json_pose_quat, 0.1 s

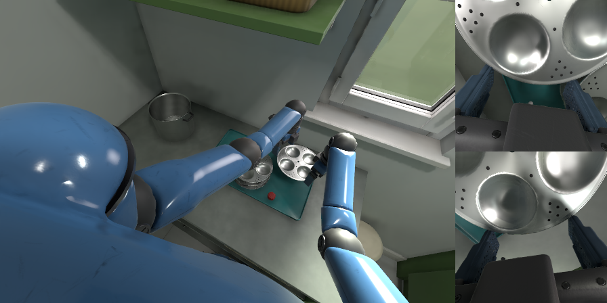R 620 -68 127, 1 2 -100, 92 -39 0, 94. L 691 107 125, -2 -5 -100, -93 38 0, 94. Base. Camera 92 39 842, 50 31 -81, 53 -85 0
{"right": {"position": [0.620, -0.068, 0.127], "rotation": [0.005, -0.832, -0.554, -0.008], "gripper": 0.094}, "left": {"position": [0.691, 0.107, 0.125], "rotation": [0.022, 0.558, -0.830, 0.014], "gripper": 0.094}, "base": [0.000, 0.000, 0.000]}

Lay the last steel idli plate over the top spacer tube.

{"right": {"position": [0.622, -0.065, 0.149], "rotation": [0.009, -0.831, -0.556, -0.015]}, "left": {"position": [0.690, 0.103, 0.145], "rotation": [0.027, 0.557, -0.830, 0.018]}}
